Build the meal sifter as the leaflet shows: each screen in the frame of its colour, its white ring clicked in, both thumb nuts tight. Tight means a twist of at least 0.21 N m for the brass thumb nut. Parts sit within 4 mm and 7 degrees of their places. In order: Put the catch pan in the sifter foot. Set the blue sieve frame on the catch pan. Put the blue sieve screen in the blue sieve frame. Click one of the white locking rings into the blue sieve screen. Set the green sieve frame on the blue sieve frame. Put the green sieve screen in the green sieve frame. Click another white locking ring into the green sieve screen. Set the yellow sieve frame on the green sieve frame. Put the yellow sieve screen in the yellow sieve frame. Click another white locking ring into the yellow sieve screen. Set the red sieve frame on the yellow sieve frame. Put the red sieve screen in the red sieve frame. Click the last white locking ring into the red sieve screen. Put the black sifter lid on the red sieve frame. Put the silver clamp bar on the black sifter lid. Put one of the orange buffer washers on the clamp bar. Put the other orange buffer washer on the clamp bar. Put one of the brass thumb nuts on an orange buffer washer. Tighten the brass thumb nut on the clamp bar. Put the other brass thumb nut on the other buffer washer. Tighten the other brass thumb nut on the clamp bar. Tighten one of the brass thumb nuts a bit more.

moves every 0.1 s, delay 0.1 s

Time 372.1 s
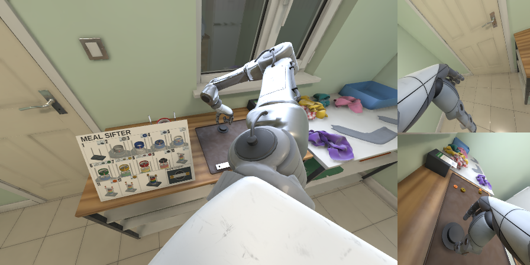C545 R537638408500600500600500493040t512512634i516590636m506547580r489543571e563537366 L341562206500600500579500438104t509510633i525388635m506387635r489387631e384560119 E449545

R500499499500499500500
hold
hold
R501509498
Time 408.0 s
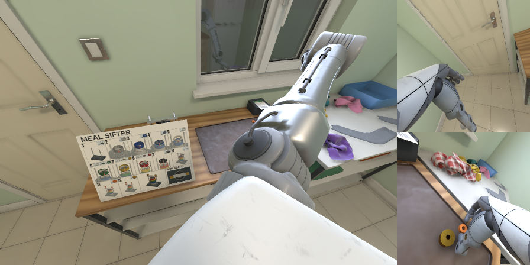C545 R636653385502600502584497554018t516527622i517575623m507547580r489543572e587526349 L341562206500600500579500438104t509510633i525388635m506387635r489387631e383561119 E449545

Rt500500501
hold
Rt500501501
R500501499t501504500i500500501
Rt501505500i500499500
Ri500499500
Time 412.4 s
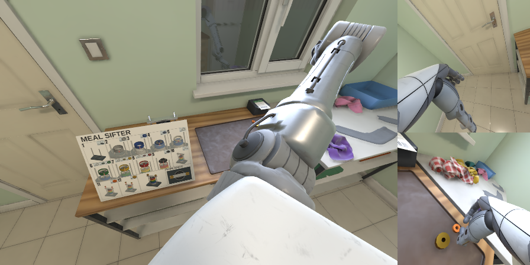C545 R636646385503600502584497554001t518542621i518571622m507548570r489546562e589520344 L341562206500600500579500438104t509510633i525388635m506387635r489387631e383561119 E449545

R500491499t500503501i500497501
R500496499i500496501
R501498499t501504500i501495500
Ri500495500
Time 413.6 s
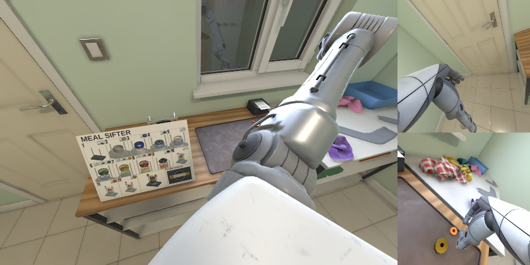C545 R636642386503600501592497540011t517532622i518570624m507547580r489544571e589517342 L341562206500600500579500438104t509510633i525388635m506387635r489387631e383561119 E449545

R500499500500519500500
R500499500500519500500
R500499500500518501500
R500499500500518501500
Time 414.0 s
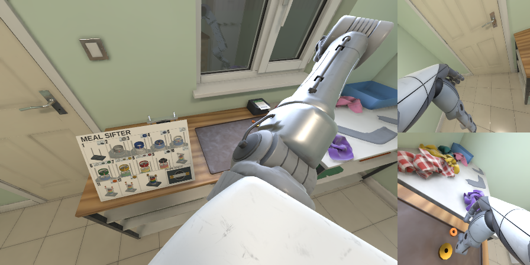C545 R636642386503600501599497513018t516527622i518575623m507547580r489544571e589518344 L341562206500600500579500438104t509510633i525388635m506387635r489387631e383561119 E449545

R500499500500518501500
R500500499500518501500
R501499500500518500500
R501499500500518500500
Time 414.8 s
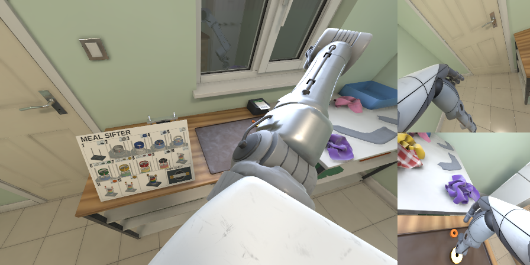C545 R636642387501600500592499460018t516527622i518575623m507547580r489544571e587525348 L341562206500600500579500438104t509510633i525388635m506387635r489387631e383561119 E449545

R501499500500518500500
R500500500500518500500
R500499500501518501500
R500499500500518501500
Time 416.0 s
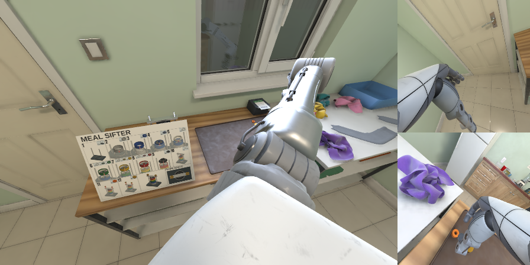C545 R635642388500600499536499407018t516527622i518575623m507547580r489544571e585542354 L341562206500600500579500438104t509510633i525388635m506387635r489387631e383561119 E449545

R500499499501506501500
R500499499500503501500
R501499499500501500500
hold
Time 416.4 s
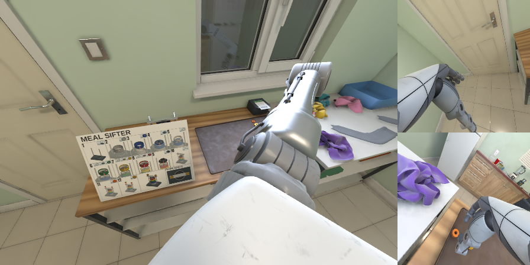C545 R635642388500600500526500404018t516527622i518575623m507547580r489544571e585545354 L341562206500600500579500438104t509510633i525388635m506387635r489387631e383561119 E449545

hold
hold
R500510499498500500500
R500521500497500499500
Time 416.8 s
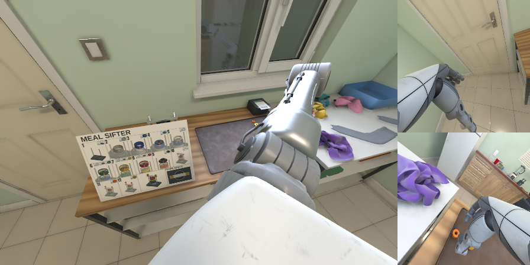C545 R636642388500600500526500403018t516527622i518575623m507547580r489544571e585545354 L341562206500600500579500438104t509510633i525388635m506387635r489387631e383561119 E449545

R500525500
R500519499
R500513499500500500500
R500507498
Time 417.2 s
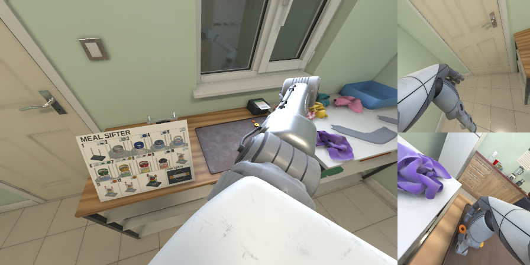C545 R635652388501600497526497403018t516527622i518575623m507547580r489544571e585556354 L341562206500600500579500438104t509510633i525388635m506387635r489387631e383561119 E449545

hold
R500501499
hold
hold
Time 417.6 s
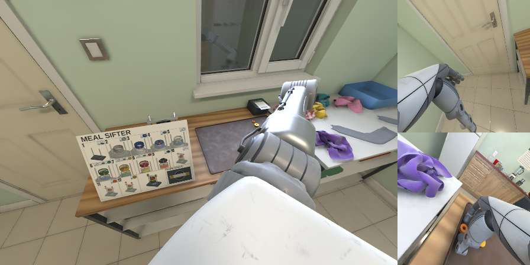C545 R636653388501600497526497403017t516527622i518575623m507547580r489544571e585559354 L341562206500600500579500438104t509510633i525388635m506387635r489387631e383561119 E449545

Rt500501500i500499500
Rt501504500i500495500
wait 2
R500500499t501504500i501495500
Rt501504501
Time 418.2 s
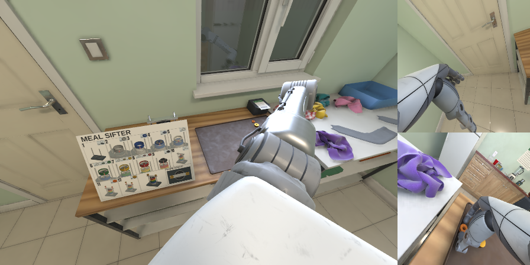C545 R636653388501600497526496403013t516531622i518572624m507547580r489544571e585559354 L341562206500600500579500438104t509510633i525388635m506387635r489387631e383561119 E449545

Ri501495500
Rt500504500i500495500
Rt500502500i499500500
Rt500503499i500497499m500500499
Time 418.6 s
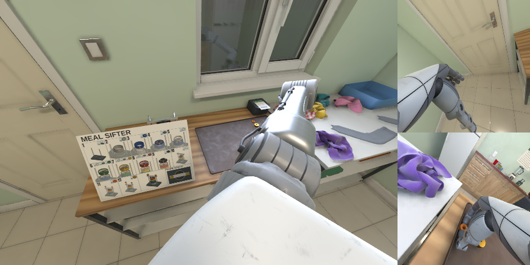C545 R636653388501600497526496403008t517534622i518569624m507547580r489544571e585559354 L341562206500600500579500438104t509510633i525388635m506387635r489387631e383561119 E449545

R500499499t500505498i501494497m500500497r500500497
R500497499t500505499i501495498m500500496
R500493499t500502499i500497499r500500497
R500490499m500500497r500500497
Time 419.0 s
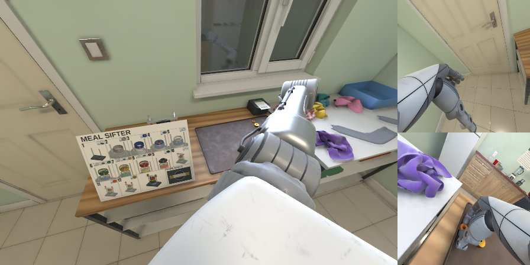C545 R636653388501600497526496404006t517535622i518568623m507547578r489544569e585558354 L341562206500600500579500438104t509510633i525388635m506387635r489387631e383561119 E449545

R500485499m500500497r500500497
R500481499t500503499r500501497
R500480499
R500482499
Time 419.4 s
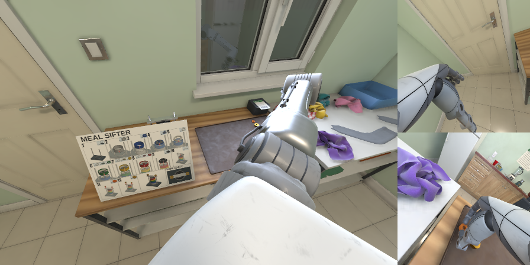C545 R636647388501600497526497404007t517535622i518568623m507547574r489544566e585553354 L341562206500600500579500438104t509510633i525388635m506387635r489387631e383561119 E449545

R500488499
R501493499
hold
R500498499
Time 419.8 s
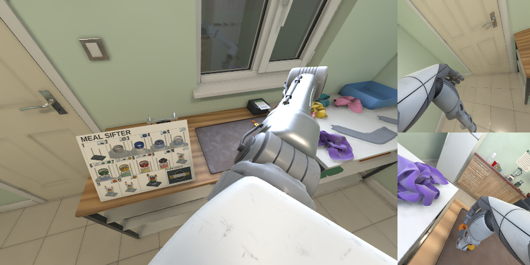C545 R636642388501600497526497404007t517535622i518568623m507547574r489545565e585548354 L341562206500600500579500438104t509510633i525388635m506387635r489387631e383561119 E449545

hold
hold
R498490498
R495479499
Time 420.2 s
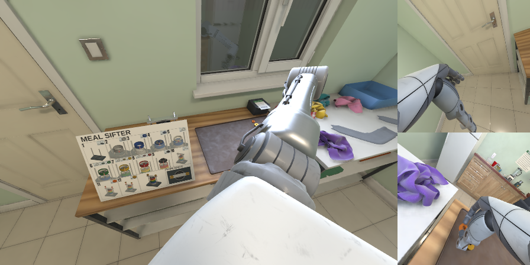C545 R635642388501600496526496404007t517535622i518568623m507547574r489545565e585548354 L341562206500600500579500438104t509510633i525388635m506387635r489387631e383561119 E449545

R489468499
R481463499
R468463499
R458467500
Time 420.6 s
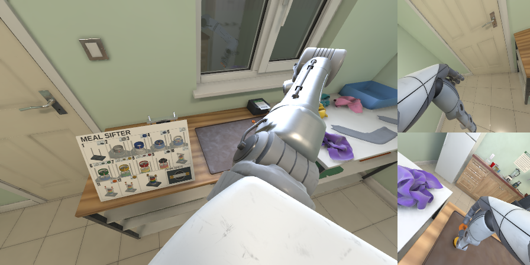C545 R629629388501600497526497404007t517535622i518568623m507547574r489545565e585535352 L341562206500600500579500438104t509510633i525388635m506387635r489387631e383561119 E449545

R450475501
R445483501
R444487501
R443488501500500501500
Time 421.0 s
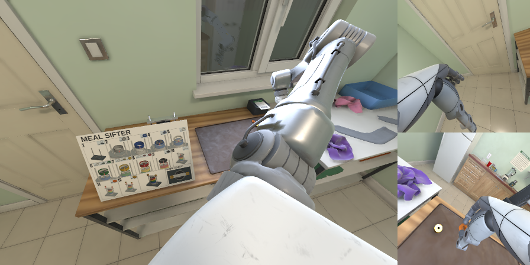C545 R608619389501600498526497404007t517535622i518568623m507547574r489545565e587522347 L341562206500600500579500438104t509510633i525388635m506387635r489387631e383560119 E449545

R443488501
R443488501
R444489501
R443489501
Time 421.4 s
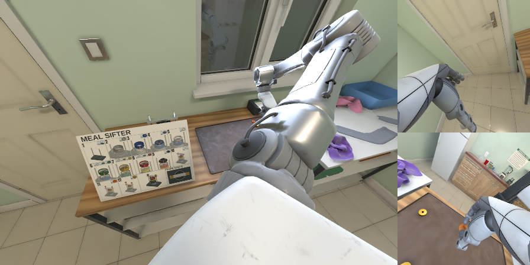C545 R584614390501600498527498404007t517535622i518568623m507547574r489545565e586518346 L341562206500600500579500438104t509510633i525388635m506387635r489387631e383560119 E449545

R443489501500501501500
R444488501
R444488501
R444488501t499503500r500500501
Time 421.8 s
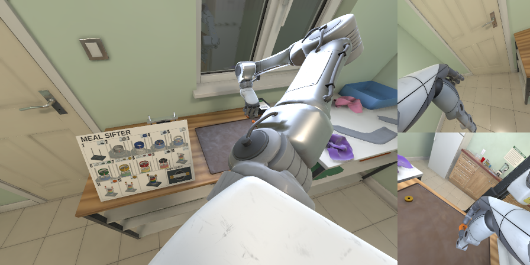C545 R560610390501600499526498403007t517535622i518568623m507547574r489545565e584520349 L341562206500600500579500438104t509510633i525388635m506387635r489387631e383561119 E449545

R444489502
R444489501
R445488501
R445488501
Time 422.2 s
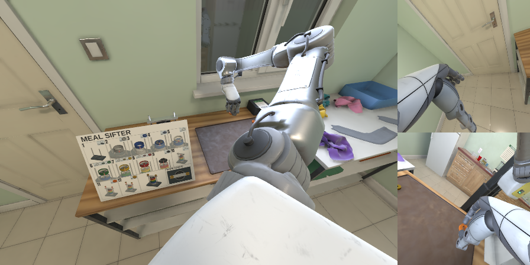C545 R536605391501600498526498403006t517535622i518568623m507547574r489545566e578526356 L341562206500600500579500438104t509510633i525388635m506387635r489387631e384561119 E449545

R445488501501500501500e472513519
R444488501t499503499e468511519
R444488501
R445488501t499503499
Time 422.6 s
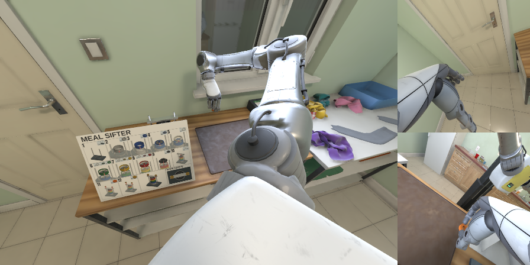C545 R513600392501600499526499403006t517535622i518568623m507547574r489545566e566532363 L341562206500600500579500438104t509510633i525388635m506387635r489387631e384561119 E449545

R445488501t499503499
R445488501t499503499
R445488501t499503499
R445488501t499503499
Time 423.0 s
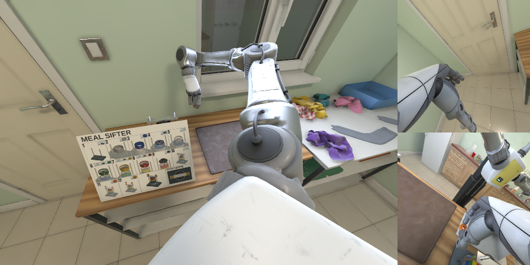C545 R489596393501600499526498403006t517535622i518568623m507547574r489545566e549537370 L342562206500600500579500438104t509510633i525388635m506387635r489387631e384561119 E449545

R445489501t499503499
R445490500t499503499e445500504
R445492497t499503499e445495500
R445495494502500501500t499503499
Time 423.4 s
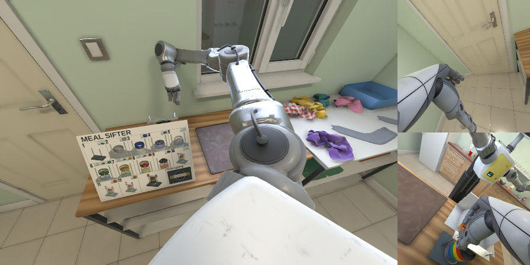C545 R465591393501600498526498403006t517535622i518568623m507547574r489545566e528539373 L342562205500600500579500438104t509510633i525388635m506387635r489387631e384561119 E449545

R447503487t499503499
R451510482t499503499
R459515479t499503499
R468516480t499503499
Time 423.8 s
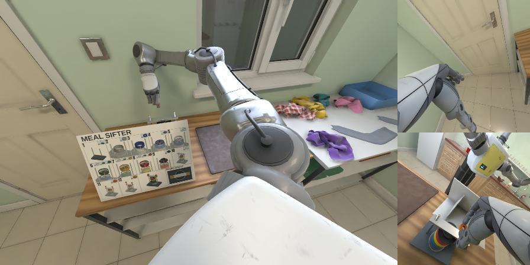C545 R443593387501600499526499403006t517535622i518568623m507547574r489545566e507541372 L342562205500600500579500438104t509510633i525388635m506387635r489387631e384561119 E449545

R478514483t499503499
R485510487t499503499
R492506492t499503499
R497503496t499503499
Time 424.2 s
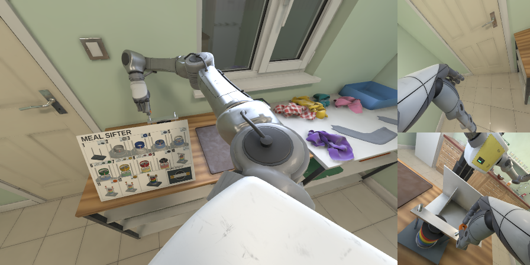C545 R433598381500600500526500403006t517535622i518568623m507547574r489545566e499544370 L342562205500600500579500438104t509510633i525388635m506387635r489387631e384561119 E449545

Rt499503499
R501500499t499503499
Rt499503499
Rt499503499
Rt499503499
Rt499503499
R502499500t499503499
Rt499503499
R502499500t499503499
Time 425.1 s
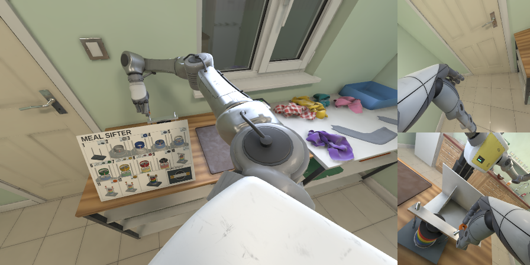C545 R433599380500600500526500403006t517535622i518568623m507547574r489545566e498545370 L342562205500600500579500438104t509510633i525388635m506387635r489387631e384561119 E449545

Rt499503499
Rt499503499
Rt499503499
Rt499503499
Rt499503499
Rt499503499
Rt499503499
Rt499503499
R502501499t499502499
R502505499t499502499
R501506499t499503499
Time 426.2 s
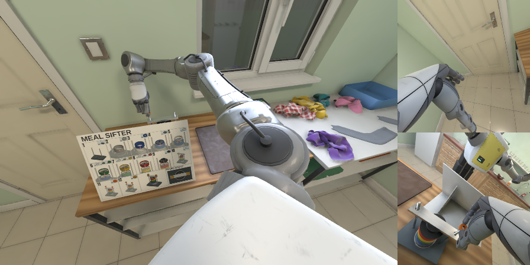C545 R433600380500600500526500403006t517535622i518568623m507547574r489545566e499545370 L342562205500600500579500438104t509510633i525388635m506387635r489387631e384561119 E449545

R501505500t499503499
R501503500t499503499
R501503499t499503499
R501503499t499503499
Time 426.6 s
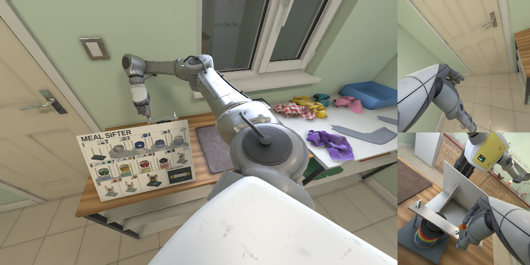C545 R433602380500600500526500403006t517535622i518568623m507547574r489545566e499546370 L342562205500600500579500438104t509510633i525388635m506387635r489387631e384561119 E449545

R502503499t499503499
R502503500t499503499
Rt499503499
Rt499503499
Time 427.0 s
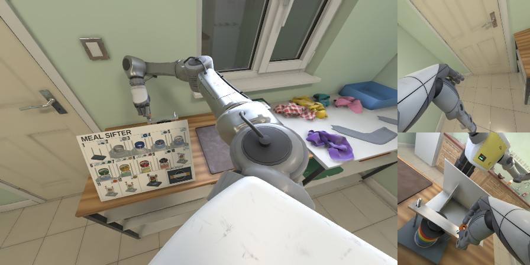C545 R433603380500600500526500403006t517535622i518568623m507547574r489545566e499547370 L342562205500600500579500438104t509510633i525388635m506387635r489387631e384561119 E449545

R501499499t499503499
Rt499503499
R501501499t499503499
R502505500t499503499
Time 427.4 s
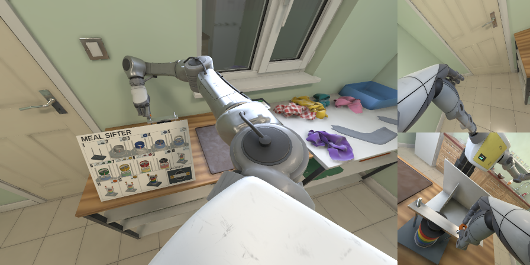C545 R433603380500600500526500403006t517535622i518568623m507547574r489545566e498547370 L342562205500600500579500438104t509510633i525388635m506387635r489387631e384561119 E449545

R502509500t499503499
R501510500t499503499
R501509499t499502499
R502507499t499502500
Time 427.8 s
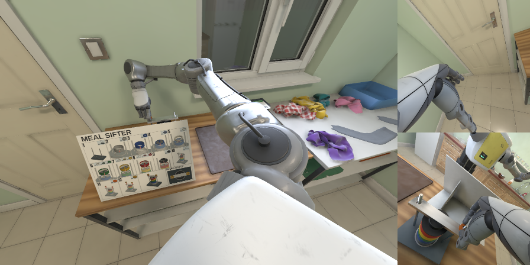C545 R433607380500600500526500403006t517535622i518568623m507547574r489545566e498549370 L342562205500600500579500438104t509510633i525388635m506387635r489387631e384561119 E449545

R502504499t499502500
Rt499503499
R501500500t499503499
Rt499503499
